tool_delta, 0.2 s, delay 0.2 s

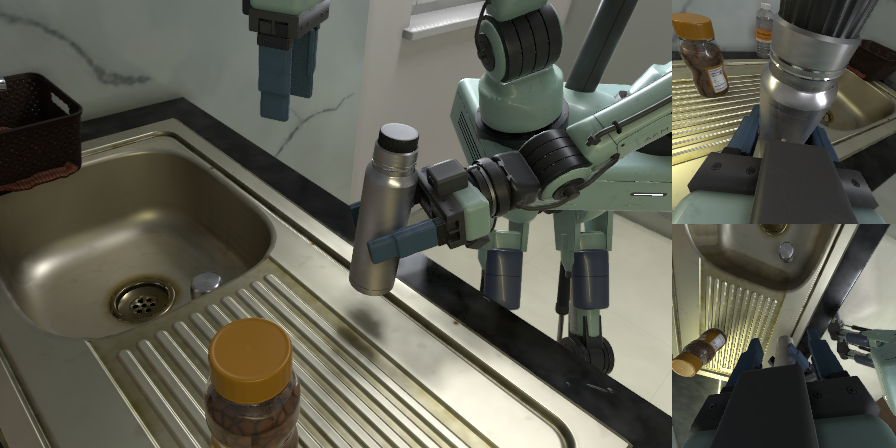R -37 218 522, -3 100 -3, 29 4 96, 63. L 62 346 460, -92 30 -24, -25 0 97, 59. Camera 1235, 4 59 80, 100 -7 0

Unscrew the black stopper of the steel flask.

R404484474498500608500 L500500500500500500491
